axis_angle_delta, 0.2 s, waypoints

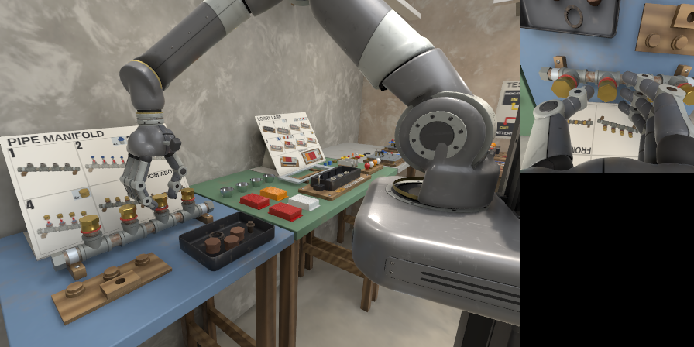R 644 65 965, 0 0 -100, 24 97 0, 45, tips 0 -35 176, 30 33 178, 0 33 178, -30 33 178. Base. Camera 119 510 1199, 45 -85 -27, -88 -47 -1

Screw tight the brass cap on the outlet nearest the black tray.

position: 0.0 0.0 0.0; rotation: 0.00 0.00 1.00 25.4; gripper: 4.6; thumb: 0.0 -0.1 0.0; index: 0.0 0.0 0.0; middle: 0.0 0.0 0.0; ring: 0.0 0.0 0.0
base: 0.0 0.0 0.0
